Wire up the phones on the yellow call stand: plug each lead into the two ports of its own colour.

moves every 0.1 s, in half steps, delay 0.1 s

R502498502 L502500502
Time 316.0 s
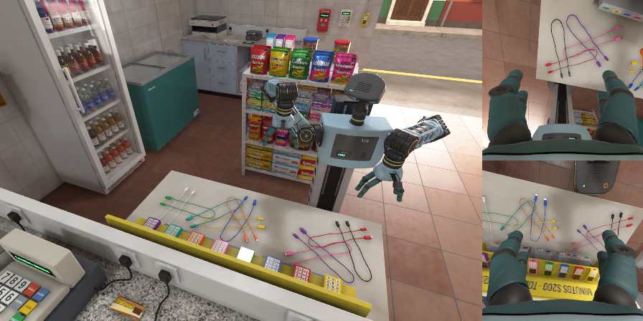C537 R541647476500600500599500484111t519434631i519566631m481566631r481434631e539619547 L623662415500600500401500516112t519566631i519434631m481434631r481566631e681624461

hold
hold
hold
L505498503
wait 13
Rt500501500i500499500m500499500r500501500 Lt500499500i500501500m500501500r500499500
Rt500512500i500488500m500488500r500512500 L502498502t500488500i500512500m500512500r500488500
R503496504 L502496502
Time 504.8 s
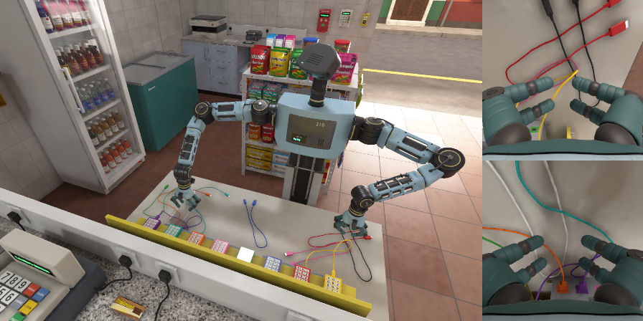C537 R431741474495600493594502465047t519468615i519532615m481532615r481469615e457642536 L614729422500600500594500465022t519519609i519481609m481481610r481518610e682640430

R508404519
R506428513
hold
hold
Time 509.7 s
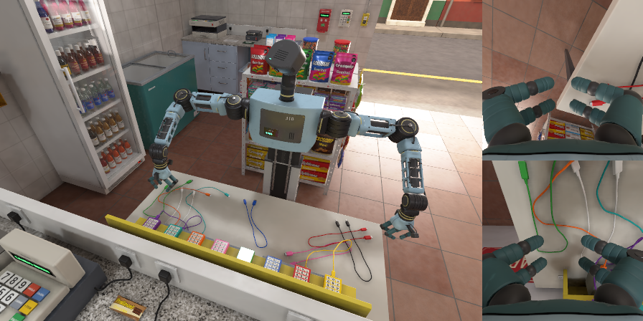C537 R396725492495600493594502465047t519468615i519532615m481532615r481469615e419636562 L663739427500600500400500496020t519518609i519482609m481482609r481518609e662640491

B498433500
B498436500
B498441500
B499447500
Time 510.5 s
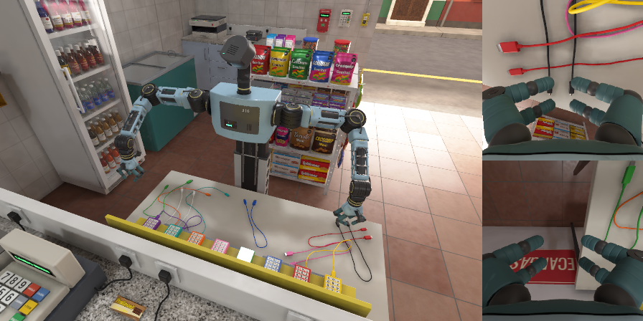C537 R354726510496600493594502465047t519468615i519532615m481532615r481469615e380636578 L620739445501600500400501496020t519518609i519482609m481482609r481518609e623640507

hold
hold
hold
hold
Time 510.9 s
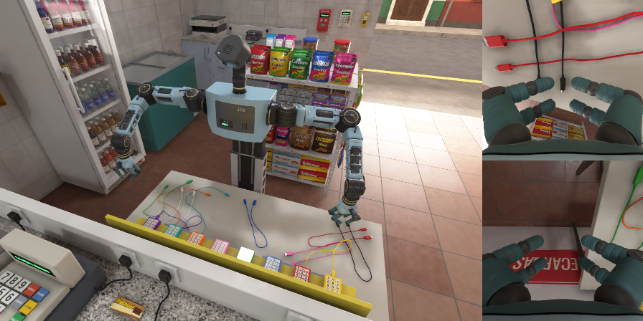C537 R352725511495600493594502465047t519468615i519532615m481532615r481469615e378636579 L619739445500600500400500497020t519518609i519482609m481482609r481518609e621640507

hold
hold
hold
hold
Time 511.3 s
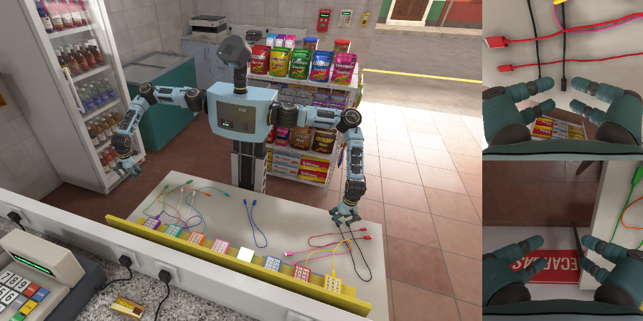C537 R352725511495600493594502465047t519468615i519532615m481532615r481469615e378636579 L618739445500600500400500497020t519518609i519482609m481482609r481518609e621640507

hold
L500510502
L499520504
L497534505
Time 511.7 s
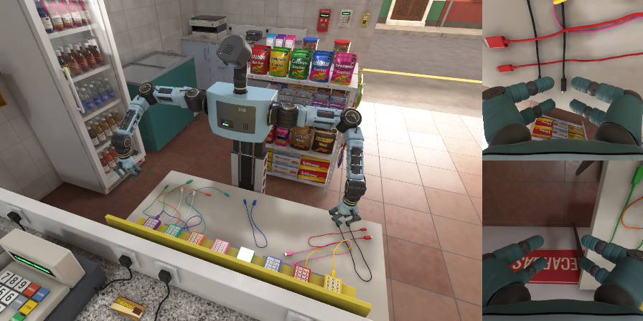C537 R352725511495600493594502465047t519468615i519532615m481532615r481469615e378636579 L619740446500600500400500496020t519518609i519482609m481482609r481518609e621640507

L497544505e497494460
L499552504500502500500e493490450
L497556505e491490439
L498552502e488494443
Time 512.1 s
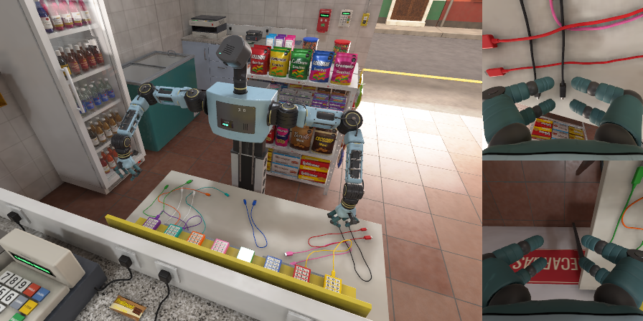C537 R352725511495600493594502465047t519468615i519532615m481532615r481469615e378637579 L618747446500600501400500497020t519518609i519482609m481482609r481518609e620639499

L498546502e489498449
L498534502498500500500e491500459
L500524502
L500514502
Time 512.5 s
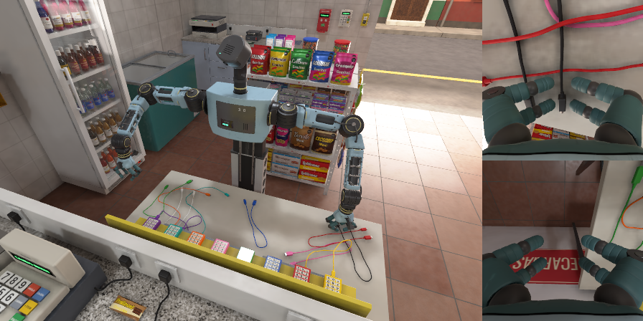C537 R352725511495600493594502465047t519468615i519532615m481532615r481469615e378637579 L618755446500600500400500497020t519518609i519482609m481482609r481518609e619639492

hold
Lt500495500i500505500m500505500r500496500
Lr500496501
Lr500496501
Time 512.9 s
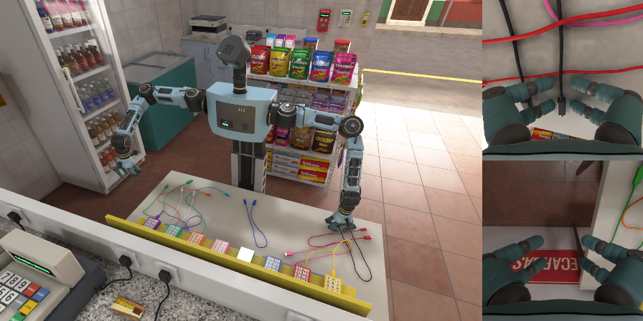C537 R352725511495600493594502465047t519468615i519532615m481532615r481469615e378637579 L618755446500600500400500497015t519515608i519484608m481484608r481516608e618639491

Lt500496501i500504501m500504501r500496501
Lt500496501i500504501m500504501r500496501
Lt500496501i500504501m500499501r500501501
Lt500496501i500504501
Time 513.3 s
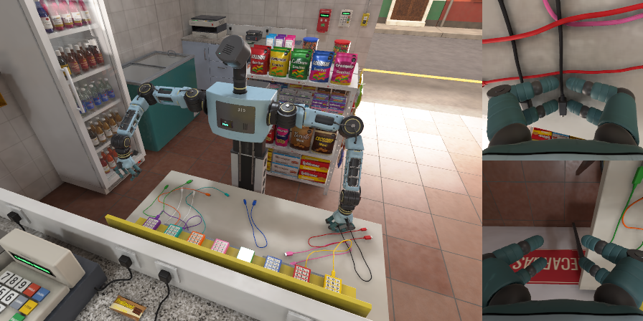C537 R352725511495600493594502465047t519468615i519532615m481532615r481469615e378637579 L617755446500600500400500497006t519511608i519488608m481488608r481513608e618639491

Lt500495500i500505500
hold
Lt500495501i500505501
Lt500497498i500504497m500504498r500496498
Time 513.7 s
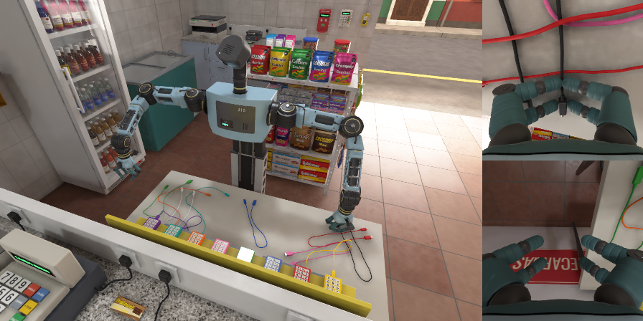C537 R352725511495600493594502465047t519468615i519532615m481532615r481469615e378637579 L618755446500600499400500497000t519506609i519492609m481487608r481513608e618639492

Lt500491492i500514488m500515489r500485489
Lt500486485i500522477m500522479r500478479
Lt500485484i500523475m500522477r500477477
Lt500485486i500521477r500478478
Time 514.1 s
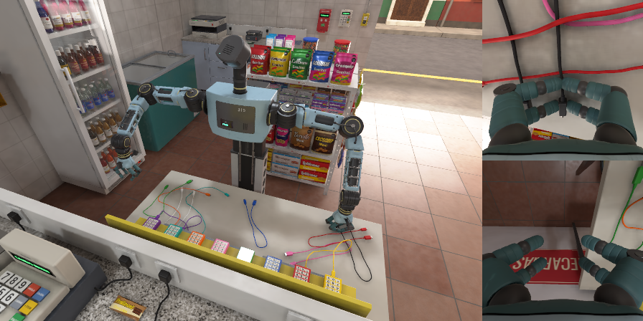C537 R352725511495600493594502465047t519468615i519532615m481532615r481469615e378637579 L618756446500600499400500497000t519505607i519494607m481490607r481511607e618639491

Lm500521479r500479479
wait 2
L500478502
L497448505500502500500e513478538
Re500496498 L489408506500510500500e516464566
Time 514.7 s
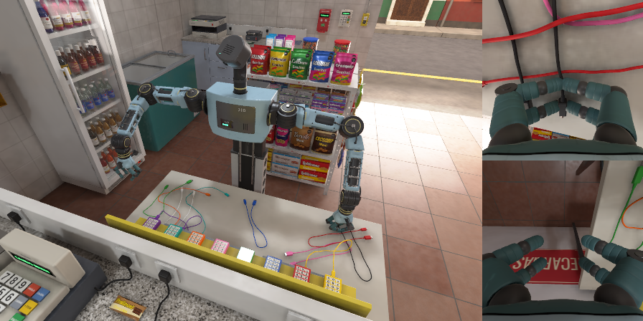C537 R352725511495600493594502465047t519468615i519532615m481532615r481469615e378636579 L617753446500600500400500498000t519505607i519494607m481490607r481511607e619638494

L480380512504522499500
L472362515506538499500
L465352519508550499500
L461350521510558498500
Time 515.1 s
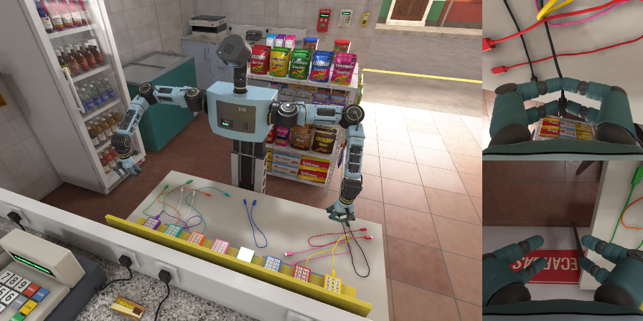C537 R352725511495600493594502465047t519468615i519532615m481532615r481469615e378636579 L613733448501600502401500514000t519505607i519494607m481490607r481511607e621631507

L459352522514562498500
L459352522515568495500t500486487i500520478e497480551
L461352521515570495500
L463352519515576493500
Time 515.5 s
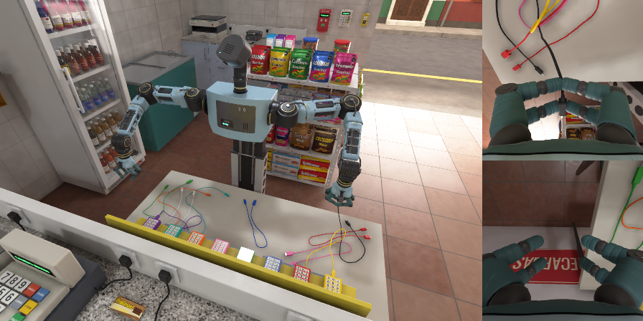C537 R352725511495600493594502465047t519468615i519532615m481532615r481469615e378636579 L608712451504600507410501544000t519504607i519495607m481490607r481511607e621626514

L464352517515578491500
L468352512514582487500
L471352507515586483500
L476352500514590477500e498480478
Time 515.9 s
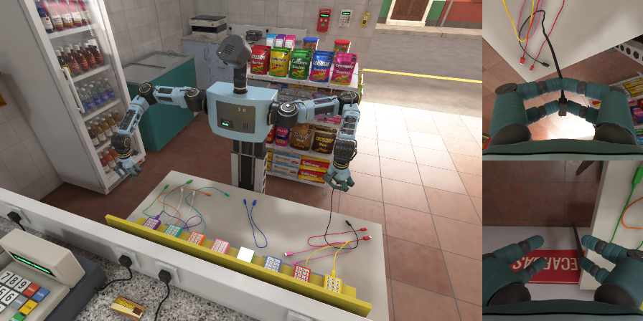C537 R352725511495600493594502465047t519468615i519532615m481532615r481469615e378636579 L601684453516598510442501582000t519504607i519495607m481490607r481511607e620624519

L481352495514592475500e493462475
L486354488511594472500e486438480
L489354486507598470500e477422498
L491354481503602469500e469412522
